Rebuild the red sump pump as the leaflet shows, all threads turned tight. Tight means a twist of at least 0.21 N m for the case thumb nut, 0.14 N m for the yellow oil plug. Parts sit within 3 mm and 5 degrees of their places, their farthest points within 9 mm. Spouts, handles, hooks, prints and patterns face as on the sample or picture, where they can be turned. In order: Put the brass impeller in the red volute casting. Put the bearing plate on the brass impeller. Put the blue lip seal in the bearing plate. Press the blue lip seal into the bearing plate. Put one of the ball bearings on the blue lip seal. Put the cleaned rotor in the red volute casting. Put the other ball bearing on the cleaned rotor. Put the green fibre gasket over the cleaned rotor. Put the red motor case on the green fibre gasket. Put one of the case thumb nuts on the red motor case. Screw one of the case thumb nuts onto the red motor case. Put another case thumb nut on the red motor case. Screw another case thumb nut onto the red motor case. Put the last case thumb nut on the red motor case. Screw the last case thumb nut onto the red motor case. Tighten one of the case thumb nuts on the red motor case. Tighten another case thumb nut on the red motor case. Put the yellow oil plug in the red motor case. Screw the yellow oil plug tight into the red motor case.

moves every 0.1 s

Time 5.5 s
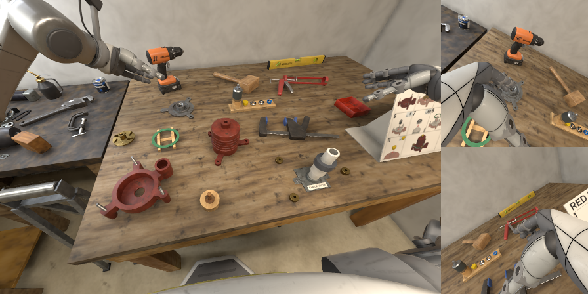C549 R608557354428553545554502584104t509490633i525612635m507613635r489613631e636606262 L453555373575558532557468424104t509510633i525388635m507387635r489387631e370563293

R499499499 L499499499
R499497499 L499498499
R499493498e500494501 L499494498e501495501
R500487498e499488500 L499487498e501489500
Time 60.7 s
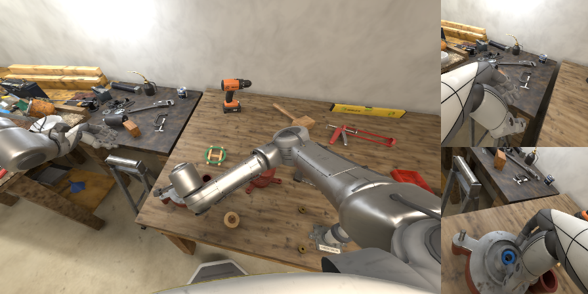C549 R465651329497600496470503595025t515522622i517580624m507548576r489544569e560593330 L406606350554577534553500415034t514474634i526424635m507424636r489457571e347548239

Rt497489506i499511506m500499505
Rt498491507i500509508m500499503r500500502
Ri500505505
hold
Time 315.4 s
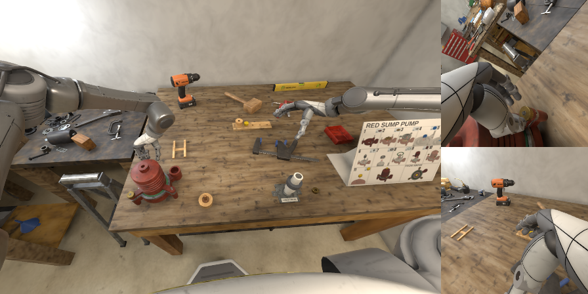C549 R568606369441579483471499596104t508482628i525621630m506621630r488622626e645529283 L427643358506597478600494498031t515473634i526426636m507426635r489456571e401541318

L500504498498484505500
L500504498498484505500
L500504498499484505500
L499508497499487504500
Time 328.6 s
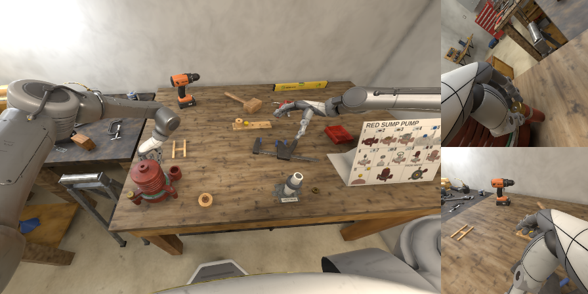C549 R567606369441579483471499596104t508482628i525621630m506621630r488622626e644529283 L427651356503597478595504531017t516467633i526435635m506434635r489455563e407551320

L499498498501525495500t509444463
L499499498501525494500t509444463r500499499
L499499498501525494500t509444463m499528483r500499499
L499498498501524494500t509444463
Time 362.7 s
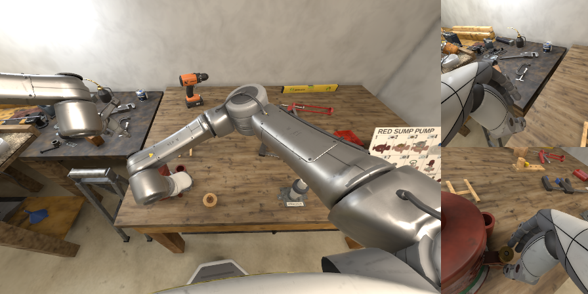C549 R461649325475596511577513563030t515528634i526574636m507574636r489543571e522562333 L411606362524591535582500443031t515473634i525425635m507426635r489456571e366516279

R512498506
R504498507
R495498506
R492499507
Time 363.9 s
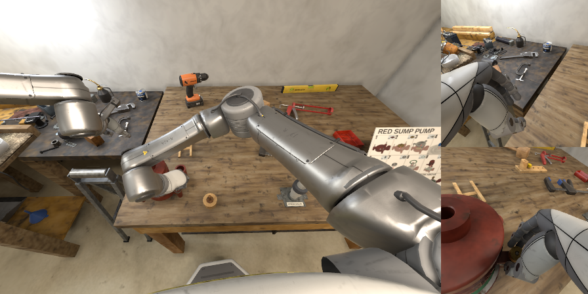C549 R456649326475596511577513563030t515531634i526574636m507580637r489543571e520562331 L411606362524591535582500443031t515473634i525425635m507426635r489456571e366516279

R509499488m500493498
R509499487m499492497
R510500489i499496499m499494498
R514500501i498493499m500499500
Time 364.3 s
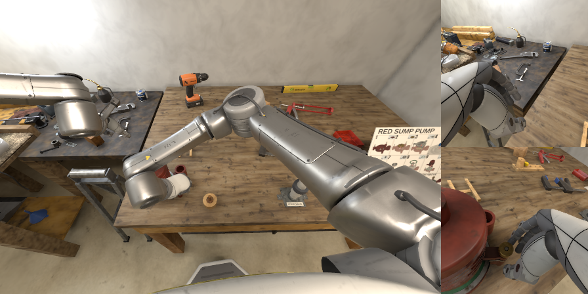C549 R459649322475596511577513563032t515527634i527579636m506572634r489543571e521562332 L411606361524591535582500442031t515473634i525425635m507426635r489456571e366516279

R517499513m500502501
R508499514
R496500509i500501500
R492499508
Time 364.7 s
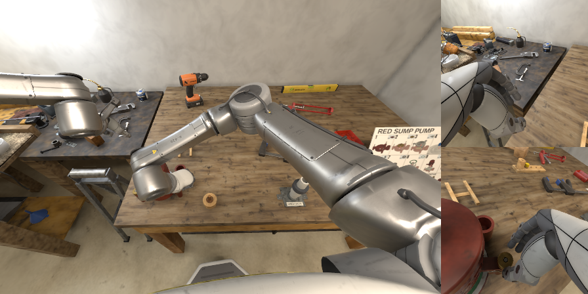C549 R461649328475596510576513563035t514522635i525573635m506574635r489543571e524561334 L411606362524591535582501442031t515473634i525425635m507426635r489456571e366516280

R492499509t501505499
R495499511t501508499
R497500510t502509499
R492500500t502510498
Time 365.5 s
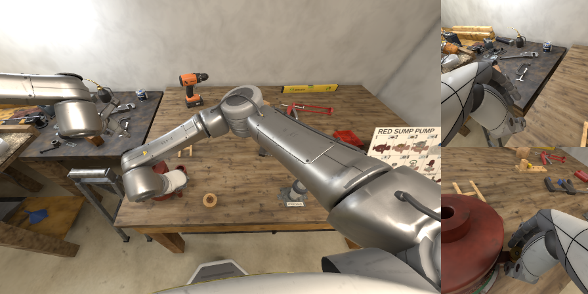C549 R456649326475596511577513563030t515530634i525574636m507580637r489543571e519562331 L411606362524591535582500443031t515473634i525425635m507426635r489456571e366516279

R509499487m500493498
R509499487m500493498
R509500488m500495498
R509501495i499493499m500499500
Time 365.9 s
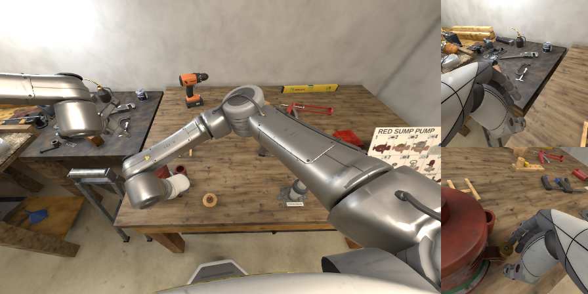C549 R459649322475596511577513563032t515528634i526579636m507573635r489543571e520562332 L411606361524591535582500442031t515473634i525425635m507426635r489456571e366516279

R508501502m500501500
R502500509i500494499m500502501
R495499512i500498499
R495499508i500501500
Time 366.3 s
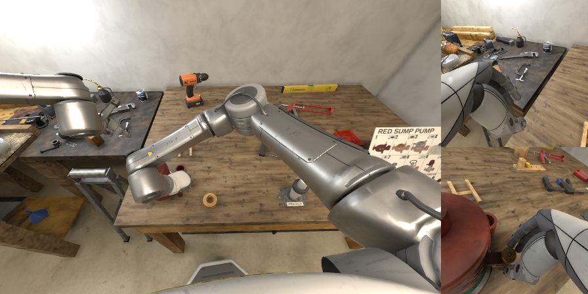C549 R459649326475596511577513563029t515528634i525572635m507574635r489543571e522562333 L411606362524591535582500443031t515473634i525425635m507426635r489456571e366516279

R498499502
hold
hold
R505500494
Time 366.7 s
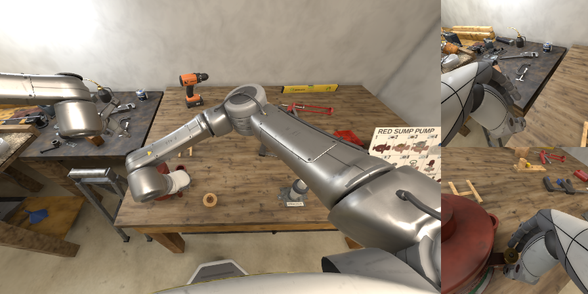C549 R459649326475596511577513563030t515528634i525574635m507574635r489543571e522561333 L411606362524591535582500443031t515473634i525425635m507426635r489456571e366516279

R509500492
R512499498
R513498506
R505498508
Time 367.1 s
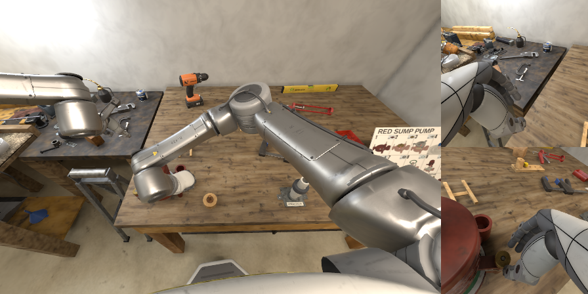C549 R463649326475596511577513563034t514524635i525574635m507574635r489543571e525561334 L411606362524591535582500442031t515473634i525425635m507426635r489456571e366516279

R495498506
R491499507
R493499509t501506499
R496500511t501507499
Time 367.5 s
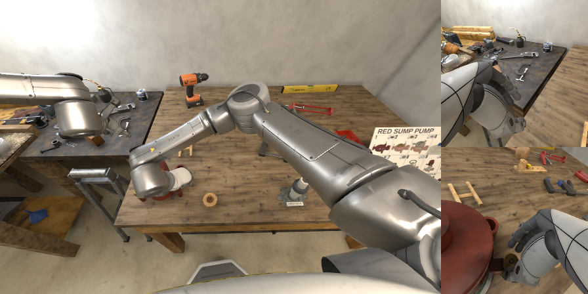C549 R460649330475596510576513563036t514522635i525574635m507574635r489543571e524561334 L411606362524591535582500443031t515473634i525425635m507426635r489456571e366516280

R497500511t501509499
R491499500t502510499
R486499487t502511499e483508491
R492499484t501505499
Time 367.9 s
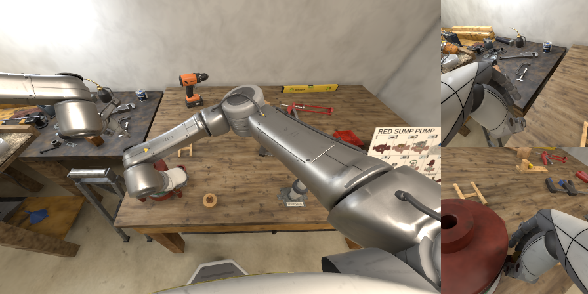C549 R456649329475596511577513563027t515530634i525574635m507574635r489543571e520562332 L411606362524591535582500442031t515473634i525425635m507426635r489456571e366516279

R502499486t500498500
R507500487t499496500
R509500488t499496501m499493498
R509499487m499492498
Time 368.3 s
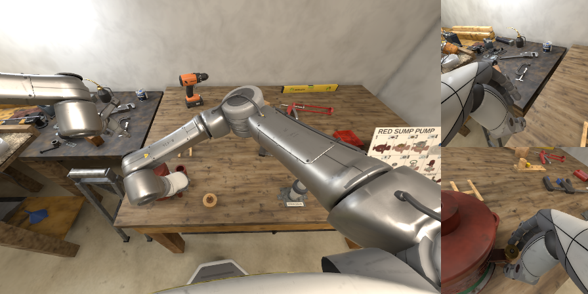C549 R457649324475596511577513563032t515528634i526578636m507577636r489543571e520562331 L411606361524591535582500442031t515473634i525425635m507426635r489456571e366516279

R510499489m500494498
R514500501i499493499m500499500
R516500513i499493499m500502501
R508499514i500498500
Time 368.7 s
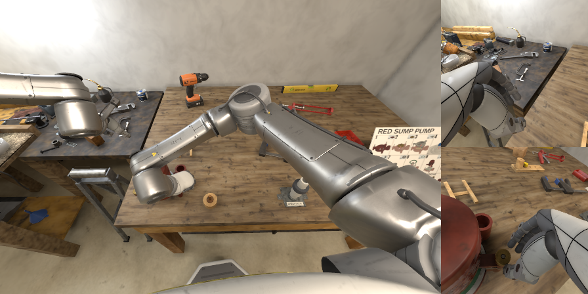C549 R463649326475596511577513563031t514526635i526573635m506573635r489543571e524561334 L411606362524590535582501443031t515473634i525425635m507426635r489456571e366516280

R497499509i500501500
R492499507
R492499509t501505499
R495499511t501507499
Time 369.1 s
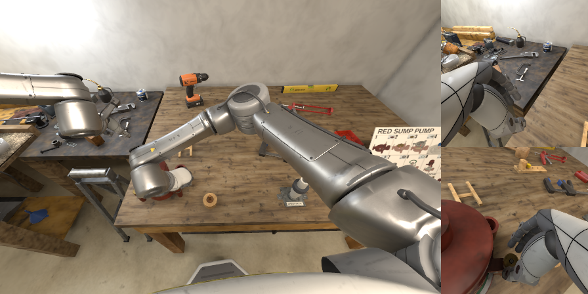C549 R460649330475596510576513563036t514522635i526574635m506574636r489543571e524561334 L411606362524591535582500443031t515473634i525425635m507426635r489456571e366516280

R497499511t501508498
R491500500t502509498
R486500488t502510498
R492499484t501504499
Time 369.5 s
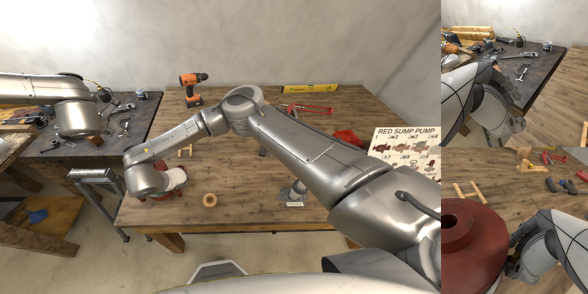C549 R455649328475596511577513563028t515531633i526574635m507577636r489543571e520562332 L411606362524591535582500442031t515473634i525425635m507426635r489456571e366516279

R502498486t500498501
R508499487
R509499487t499497501m500493498
R509499487m500492497
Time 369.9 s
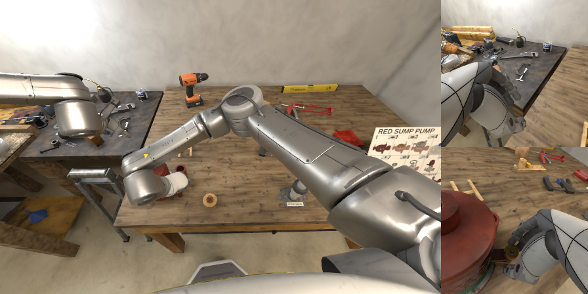C549 R458649324475596511577513563033t515528634i527579636m507575636r489543571e520562331 L411606361524591535582500442031t515473634i525425635m507426635r489456571e366516279

R509500488
R509500495i498493499m500499500
R508501502i498492499m500502501
R502501509i499494499
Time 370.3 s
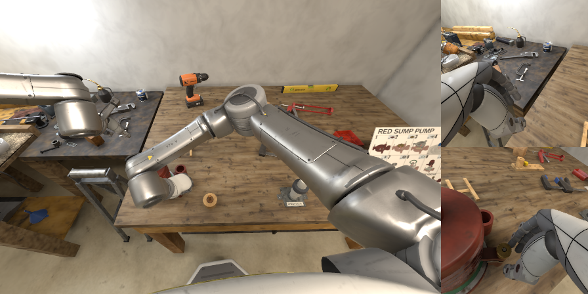C549 R461649323475596511577513563029t515528634i525573635m507573635r489543571e522562333 L411606362524591535582501443031t515473634i525425635m507426635r489456571e366516279

R495500512
R495499508i501500500
Ri501502500
hold
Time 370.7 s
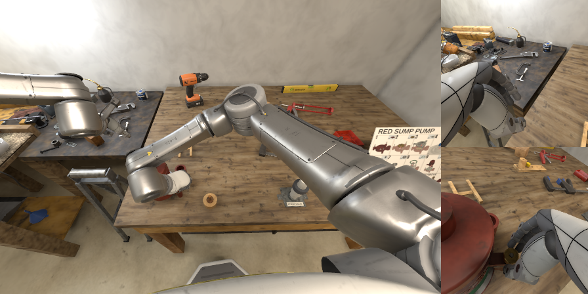C549 R459650326475596511577513563029t515528634i526573635m507574635r489543571e522561332 L411606362524591535582500443031t515473634i525425635m507426635r489456571e366516279

hold
R505499495
R509499492
R512499498
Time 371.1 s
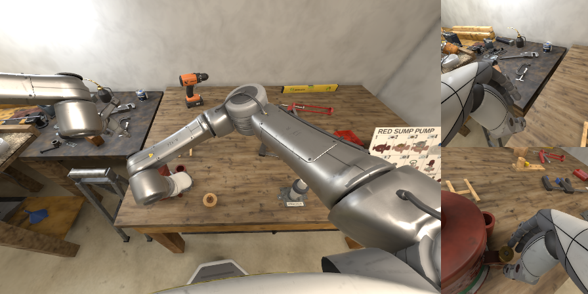C549 R461649324475596511576513563030t515528634i526574635m507574635r489543571e522561333 L411606362524591535582500443031t515473634i525425635m507426635r489456571e366516279

R513498506e512500505
R505498508e506502502
R495499506
R491499507
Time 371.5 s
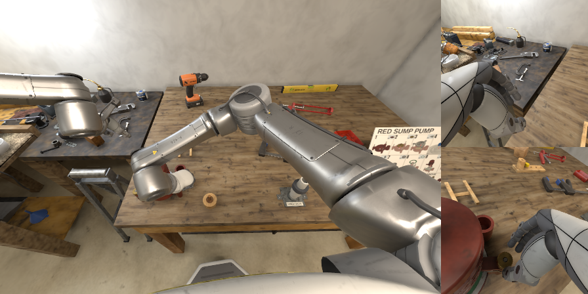C549 R461649328475596510576513563035t514522635i526574635m507574635r489543571e524562334 L411606362524591535582501443031t515473634i525425635m507426635r489456571e366516280

R492499509t501506499
R495499511t501507499
R497499511t502509499
R491499500t502510499
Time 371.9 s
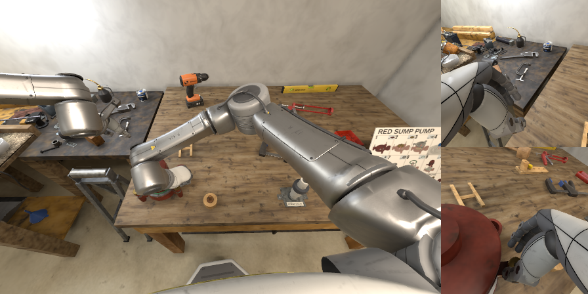C549 R459649331475596511577513563034t514523635i526574635m507574635r489543571e524561334 L411607362524591535582500443031t515473634i525425635m507426635r489456571e366516280

R486499488t502511498
R492499484t501505499
R502499486t500498500
R507499487t499495501
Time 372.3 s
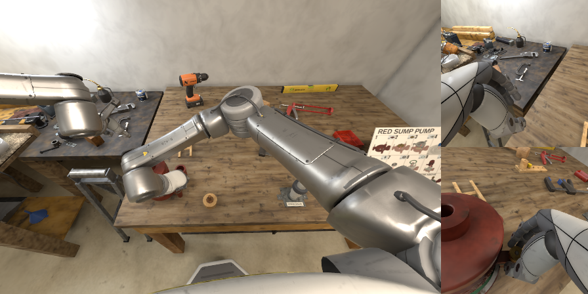C549 R456649326475596511577513563030t515531633i526574635m507580637r489543571e519562331 L411606362524591535582500443031t515473634i525425635m507426635r489456571e366516279

R509499488m500493498
R509499487m500492498
R510499489m500494498
R514500501i498494500m500499500
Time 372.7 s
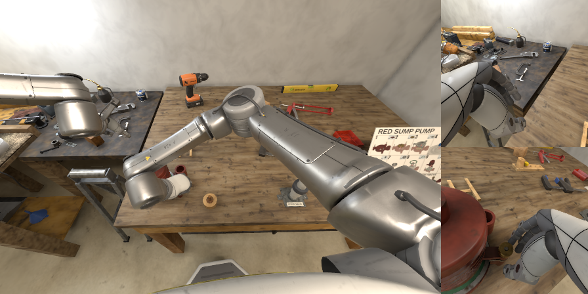C549 R460649322475596511576513563031t515527634i526577636m507572634r489543571e520562332 L411606361524591535582500442031t515473634i525425635m507426635r489456571e366516279

R516500513i498493499m500502500
R508499514i499497500m500503501
R497499509i500501500
R492499507
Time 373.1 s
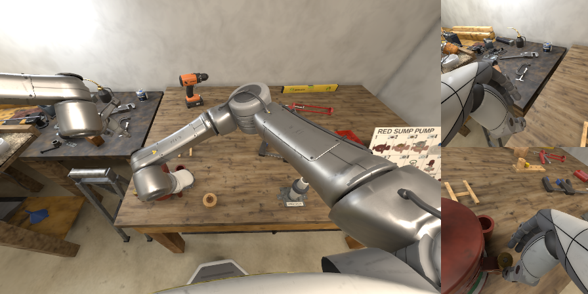C549 R461649327475596510576513563035t514522635i525573635m507574635r489543571e524561334 L411606362524591535582501442031t515473634i525425635m507426635r489456571e366516280

R492500508t501505499
R495500511t501507499
R497499511t501508499
R492499500t502509499
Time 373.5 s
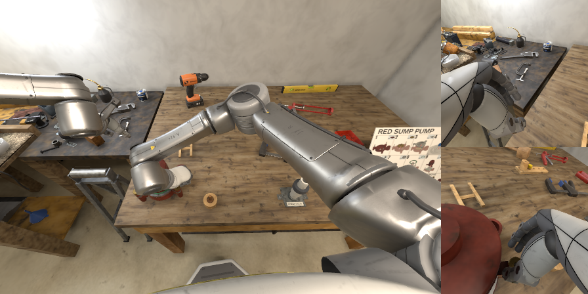C549 R459649331475596511577513563035t514523635i525574635m507574635r489543571e524561334 L411607362524591535582500443031t515473634i525425635m507426635r489456571e366516280

R486499488t502510499
R492499484
R502499486t500499500
R507499487t499496501m499496499
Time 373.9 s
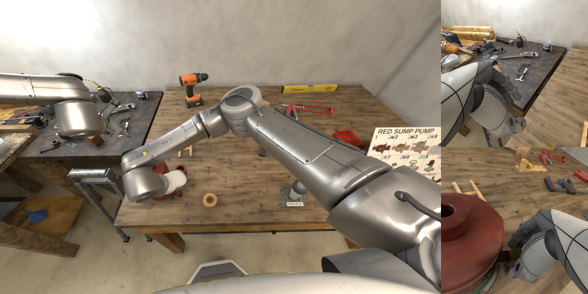C549 R456649326475596511577513563030t515531634i525574635m508580637r489543571e519562331 L411606362524591535582500443031t515473634i525425635m507426635r489456571e366516279

R509499487m499493498
R509499487m499492498
R509500488t500499500i499495499
R509500495i499493499m500499500
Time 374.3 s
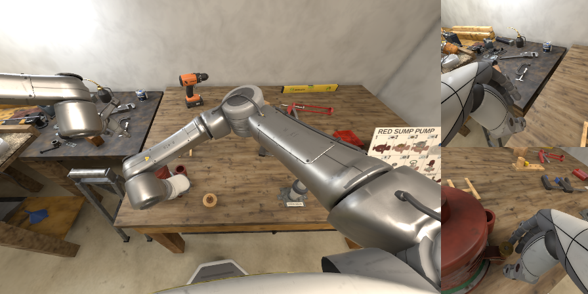C549 R459649322475596511577513563032t515527635i526580636m506572635r489543571e520562332 L411606361524591535582500442031t515473634i525425635m507426635r489456571e366516279

R508501502i499492499m501502501
R502501509i499493499
R495500512i500497499e501503500
R495499508i500499500
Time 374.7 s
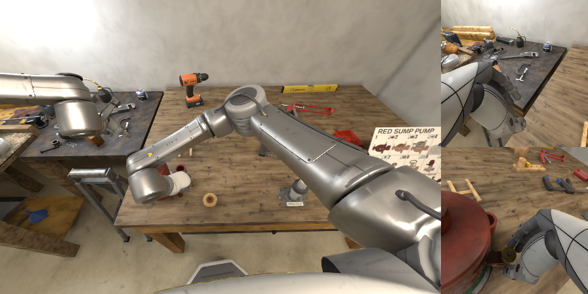C549 R459650326475596511577513563029t515527634i525571635m507574636r489543571e522562333 L411606362524591535582500443031t515473634i525425635m507426635r489456571e366516279

R498499502i501501500
Ri500502501
hold
R502499498i500502500
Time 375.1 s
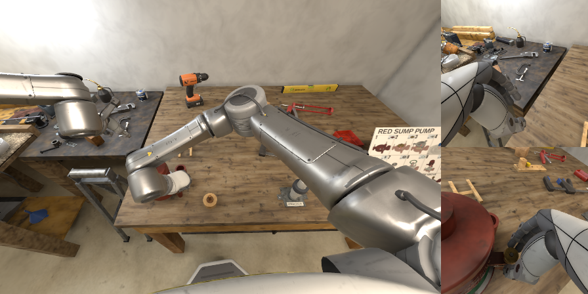C549 R459650326475596511577513563030t515527634i525573636m507574636r489543571e522562333 L411606362524591535582501443031t515473634i525425635m507426635r489456571e366516279

R505499495
R509499492
R512499498
R513498506
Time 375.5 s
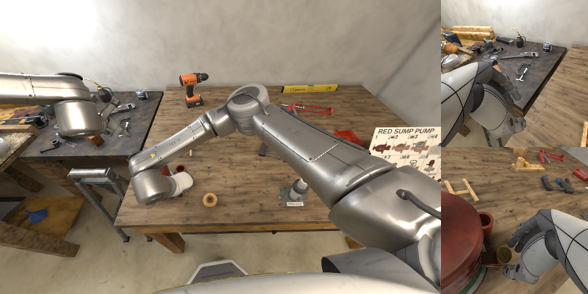C549 R462650325475596511577513563031t515527634i526574635m507574636r489543571e523562333 L411606362524591535582500442031t515473634i525425635m507426635r489456571e366516279

R505498508
R495498506
R491499507t501504499
R492499509t501506499
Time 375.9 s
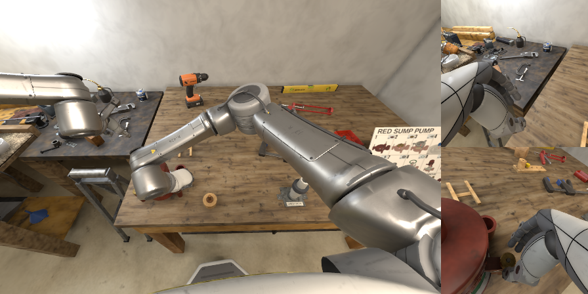C549 R460649328475596510576513563036t514522635i526574635m507574636r489543571e524561334 L411606362524591535582501443031t515473634i525425635m507426635r489456571e366516280

R496499511t501508499
R497500510t502509499
R491500500
R486499488t502511498
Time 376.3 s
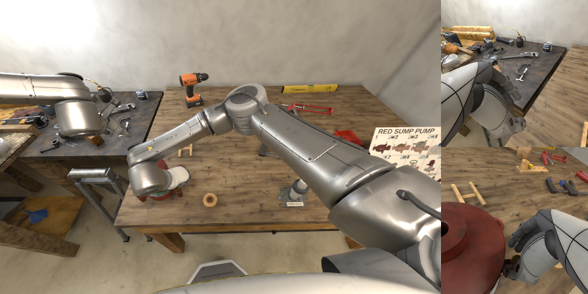C549 R458649330475596510577513563031t515527634i526574635m507574636r489543571e522561333 L411606362524591535582500443031t515473634i525425635m507426635r489456571e366516279

R492499484t501505499
R502499486t500498500
R507500487t499496501
R509499487t499496501m499493498
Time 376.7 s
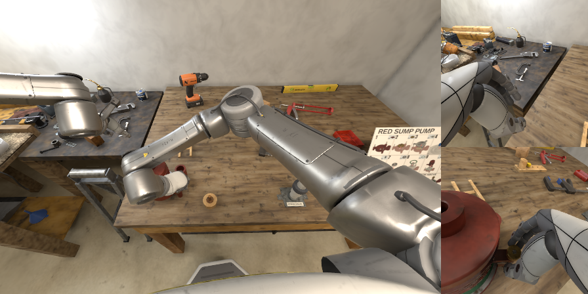C549 R457649325475596511577513563033t515529634i527577636m508579637r489543571e519562331 L411606361524591535582500442031t515473634i525425635m507426635r489456571e366516279

R509499487m499492497
R510499489i499495499m499493497
R514500502i498493499m500499500
R516500514i499493499m500502501
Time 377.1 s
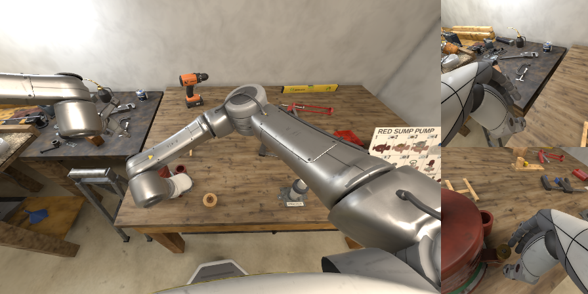C549 R461649323475596511577513563030t515527634i526575635m507571634r489543571e522562333 L411606362524590535582500442031t515473634i525425635m507426635r489456571e366516279

R508500514i500497500
R497499508i500501500
R492499507
R492499509t501505499
